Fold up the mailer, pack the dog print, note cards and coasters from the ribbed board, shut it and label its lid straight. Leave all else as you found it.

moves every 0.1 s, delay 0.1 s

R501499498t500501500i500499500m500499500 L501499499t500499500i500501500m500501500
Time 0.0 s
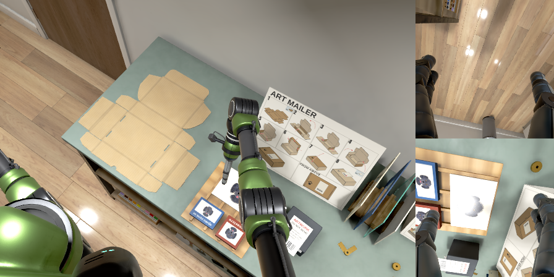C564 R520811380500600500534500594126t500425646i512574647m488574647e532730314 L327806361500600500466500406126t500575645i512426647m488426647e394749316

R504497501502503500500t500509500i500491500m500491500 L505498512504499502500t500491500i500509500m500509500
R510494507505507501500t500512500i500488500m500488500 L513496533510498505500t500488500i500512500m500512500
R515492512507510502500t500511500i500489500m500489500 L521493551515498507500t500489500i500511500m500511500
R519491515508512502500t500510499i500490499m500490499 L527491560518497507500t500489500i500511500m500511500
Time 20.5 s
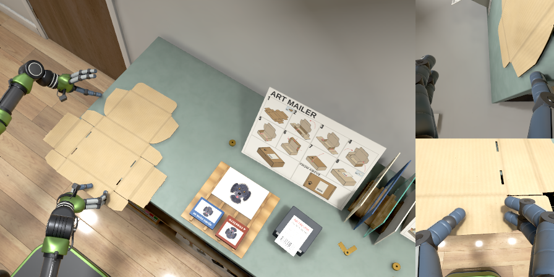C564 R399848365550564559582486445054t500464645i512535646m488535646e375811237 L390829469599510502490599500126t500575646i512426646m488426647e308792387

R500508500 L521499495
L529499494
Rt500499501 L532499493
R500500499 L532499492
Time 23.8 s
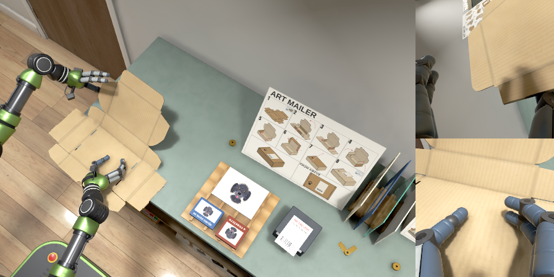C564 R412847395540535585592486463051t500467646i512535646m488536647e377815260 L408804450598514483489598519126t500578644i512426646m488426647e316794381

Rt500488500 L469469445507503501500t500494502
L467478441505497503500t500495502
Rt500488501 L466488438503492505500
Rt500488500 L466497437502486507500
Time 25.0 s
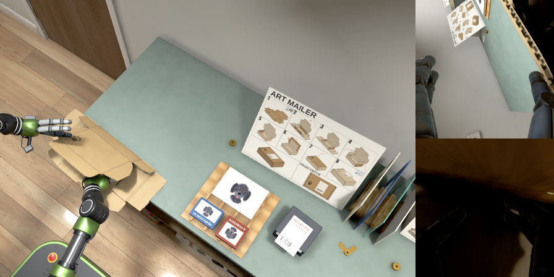C564 R412847395540534585592486463054t500464645i512535646m488535646e377815260 L380801402595530508469592522126t500573646i512426646m488426647e292815334

L505495509500503499500t500503499
L515484525500508497500
Rm500499500 L524475543501513494500t500503499
L530472554502517492500
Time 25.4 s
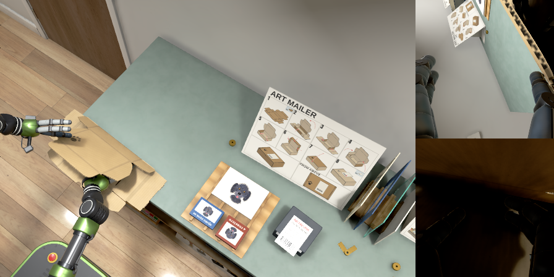C564 R412847394540534585592486463055t500463645i512535646m488536646e377815260 L383799406596529504471593524126t500575645i512426646m488426647e297814342

Rt500487501 L532477560501519491500
L533485562500519491500
L533496563499515492500
L533507562497510493500
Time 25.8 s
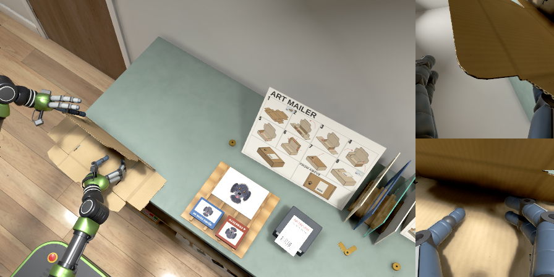C564 R412847394539535585592486463055t500464645i512535646m488536646e377815260 L392793422597521487484594529126t500576645i512426646m488426647e305808359

Rt500486501 L530517561494503496500t500499500
L526524559492497498500
L511524558489491501500
L489519556488486505500
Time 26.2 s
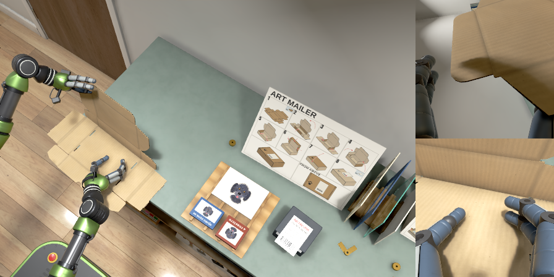C564 R412847394539535585592486463055t500464646i512535646m488536646e377815260 L402796442597514478492597525126t500575645i512426646m488426647e313797377

L470512556486483507500
L459508555486482509500
Rt500486500 L462505546488484507500
L475503529
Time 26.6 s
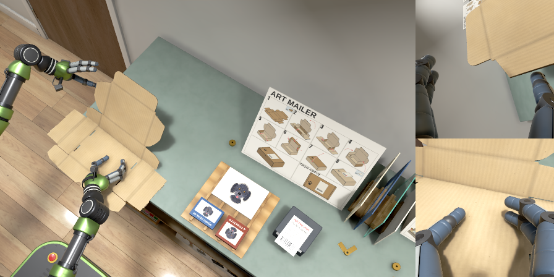C564 R412847394539535585592486463055t500464646i512535646m488536646e377815260 L397801460598517491484598508126t500575645i512426646m488426647e312791386

hold
L497500504
hold
L500500500500500501500
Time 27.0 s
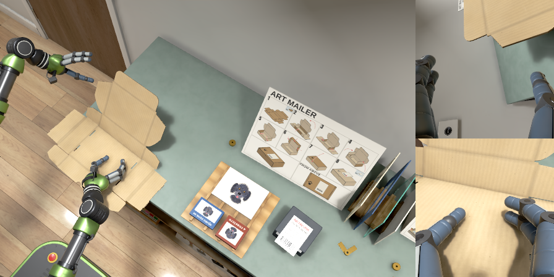C564 R412847394539535585592486463054t500464646i512535646m488535646e377815260 L390802468598520499480598500126t500575645i512426646m488426647e310789389

hold
hold
R496499498494501500500t500485500 L486508492495494502500t500495500i500504500m500504500
R496490499491503502500 L473516484490489505500t500487500i500512500m500512500
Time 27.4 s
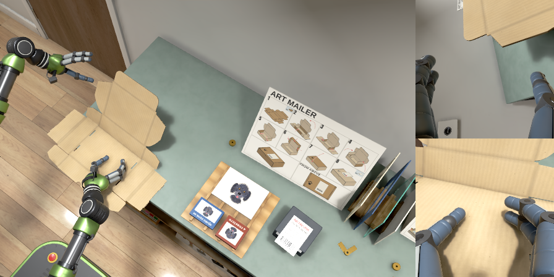C564 R412847394539535585592486463054t500464646i512535646m488535646e377815260 L390802468598521499479598500126t500575645i512426646m488426647e310789389

R496485499486506505500 L462523477487485507500t500487500i500512500
R498484500483508507500t500493500 L459523474486483507500t500488500i500511500m500510499
R500486500481511509500t500508500 L457524469486482507500t500488500i500511500m500510500
R501489500480512510500t500512500 L457526464486482508500t500488500i500511500m500511500
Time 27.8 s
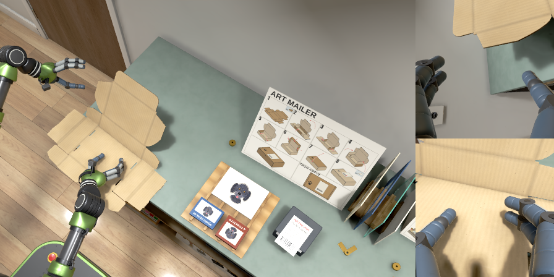C564 R410844395542549576590486460068t500450646i512535646m488535646e378815263 L379809462595529512474595482103t500560645i512440647m488440647e303800377

R501492500480512511500t500512499 L459526458488484508500t500488500i500511500m500512500
R502493500480512511500 L461525452490485508500t500488500i500511500m500511500
R501494500480512511500t500503500 L465523445493487507500t500488500i500511500m500511500
R501495501480512511500 L469520440496490506500t500490500i500512500m500512500
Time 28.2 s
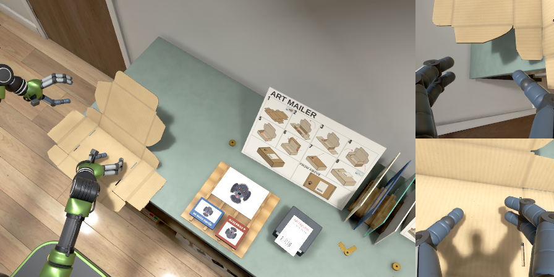C564 R411842394543570557586486451056t500462645i512535646m488535646e381815273 L365818448589539525470589465075t500545646i512453647m488454647e297809360

R501496501480512511500 L473518436499492506500t500495500i500505500m500505500
R502498501480512511500 L476516434501494505500t500497500i500505500m500505500
R502503501481511510500 L479516433502494505500t500497500i500502500m500502500
R501509501483510509500 L483517433502495505500t500492499i500506499m500506499
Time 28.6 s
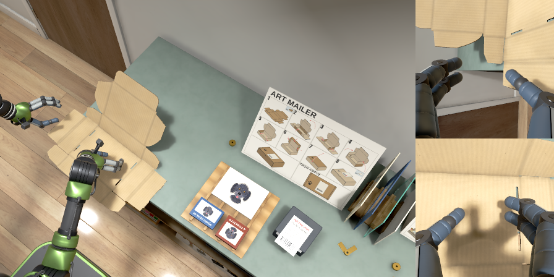C564 R411842395540585534581485443055t500463646i512535646m488535646e384812286 L356824428583545533468586461059t500538646i512462647m488462647e291814337

R500516501488507507500 L490520433502495505500t500498500i500502500m500502500
R500521500 L498524434501496504500t500501500m500501500
R500517499 L507529437501497504500
R501513498499501500500 L514533440501497503500
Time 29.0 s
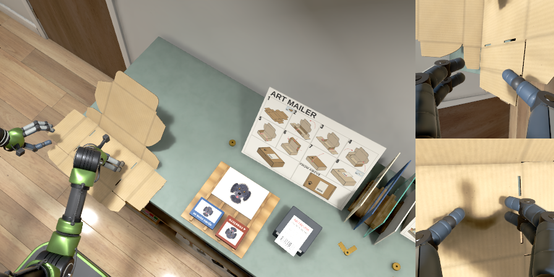C564 R411845395536591521578483439054t500464645i512535646m488535646e385811291 L353830410579549538466585460053t500534645i512464647m488465647e284814319

L520536443500497503500
L522536446500498503500
R502511497t500496501 L526533456500498503500
Rt500496502 L528527471
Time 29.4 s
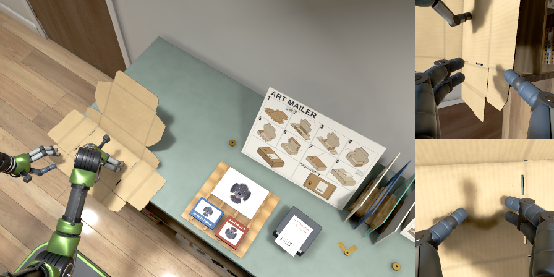C564 R411846395535591522578485439052t500466644i512535646m488535646e385811291 L359843389575552541464584460055t500536645i512464647m488464647e269811307

Rt500495502 L529513493500499501500
L527498511
Rt500494502 L521480517
L514468515
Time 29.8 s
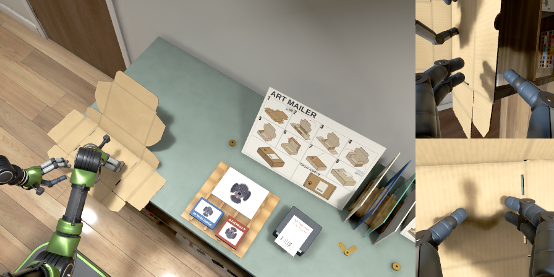C564 R411846395535591522578485439052t500466645i512535646m488535646e385811291 L367847385574553542464584459055t500536645i512464647m488464647e270812311

L513461514
Rt500493502 L515461518
L521467525
Rt500493502 L526476532t500492500
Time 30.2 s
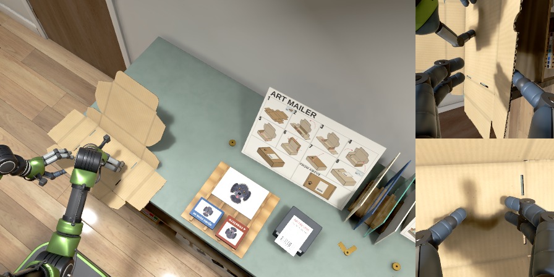C564 R411846395535591522578485439053t500465645i512535646m488535646e385811291 L372837390574553542463583459062t500543646i512464647m488464647e276814317

Rt500493502 L529489535t500490500
Rt500492502 L529499536t500489500
L522504527t500491499
L511501516500499499500t500491499
